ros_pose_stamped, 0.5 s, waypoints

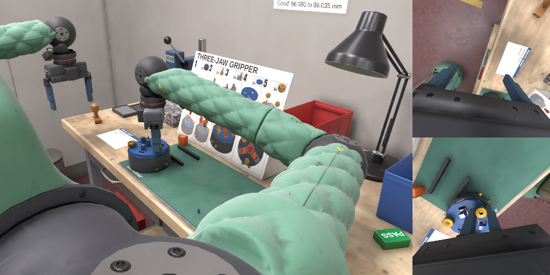R 621 323 84, 0 0 -100, -76 -64 0, 23. L 564 628 169, 1 0 -100, 98 -19 1, 105. Camera 11 -320 508, 72 55 -41, 61 -80 0
right_pose: {position: {x: 0.6208, y: 0.3229, z: 0.0844}, orientation: {x: -0.907, y: 0.422, z: 0.001, w: 0.000}}
right_gripper: {position: 0.0235}
left_pose: {position: {x: 0.5644, y: 0.6279, z: 0.1685}, orientation: {x: 0.770, y: 0.638, z: 0.003, w: 0.002}}
left_gripper: {position: 0.1050}

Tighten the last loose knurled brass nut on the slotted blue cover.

right_pose: {position: {x: 0.6212, y: 0.3220, z: 0.0832}, orientation: {x: -0.865, y: 0.501, z: 0.001, w: 0.000}}
right_gripper: {position: 0.0385}
left_pose: {position: {x: 0.5644, y: 0.6276, z: 0.1689}, orientation: {x: 0.770, y: 0.638, z: 0.003, w: 0.002}}
